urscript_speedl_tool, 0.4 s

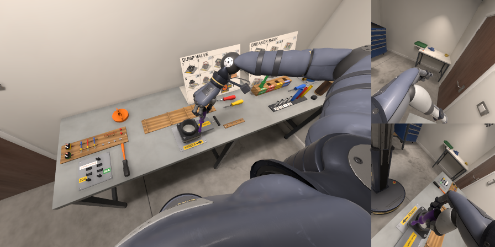R 79 495 373, 0 100 1, -84 1 -54, 20, tips 16 28 124, 24 61 126, 5 66 125, -11 43 56, -22 42 51. L -506 152 99, -65 54 53, 63 0 78, 96, tips 15 12 123, 21 -106 124, 4 -106 125, -13 -107 122, -28 -104 102. Base. Head -22 57. Camera 1615, 0 84 54, 100 0 0

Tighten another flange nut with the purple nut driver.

speedl(in_tool([0.000, 0.000, 0.021, 0.00, -0.01, -0.10]), a=5) # right
rq_move(241) # right
set_thumb([0.000, 0.000, 0.000]) # right
set_index([0.000, 0.000, 0.000]) # right
set_middle([0.000, 0.000, 0.000]) # right
set_ring([0.000, 0.000, 0.000]) # right
set_little([0.000, 0.000, 0.000]) # right
speedl(in_tool([0.000, 0.000, 0.000, 0.00, 0.00, 0.00]), a=5) # left
rq_move(0) # left
set_thumb([0.000, 0.000, 0.000]) # left
set_index([0.000, 0.000, 0.000]) # left
set_middle([0.000, 0.000, 0.000]) # left
set_ring([0.000, 0.000, 0.000]) # left
set_little([0.000, 0.000, 0.000]) # left
set_base([0.000, 0.000, 0.000])
set_head([0.00, 0.00])
